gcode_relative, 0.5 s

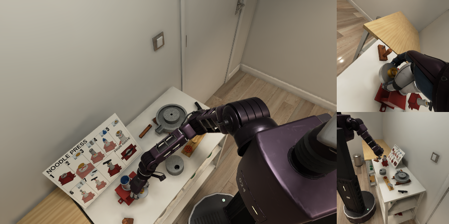R 427 -222 141, 0 -1 -100, 87 49 0, 51, tips 13 6 105, 20 70 105, 5 70 105, -8 34 48, -18 35 43. Base. Camera 315 74 1097, -11 -59 -80, -96 27 -7

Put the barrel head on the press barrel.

G91 G1 X55.8 Y-60.7 Z37.1 A0.1 B0.2 C27.7 S36.6
M100 (ring) -0.9 0.9 -0.9
